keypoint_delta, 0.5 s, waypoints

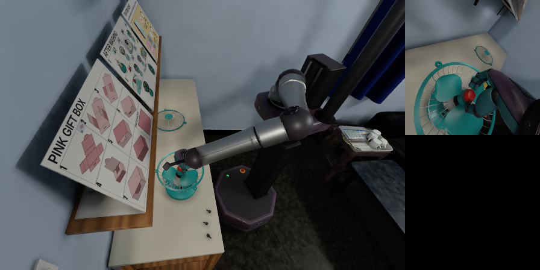R -45 777 519, -1 100 0, -40 0 92, 40, tips 15 19 124, 24 74 125, 6 74 125, -10 40 66, -22 39 60. Base. Camera 957, 5 73 69, 100 -8 0

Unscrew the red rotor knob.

R499500500497499509504499491t500505500i500495500m500495500l500500500 B500500500
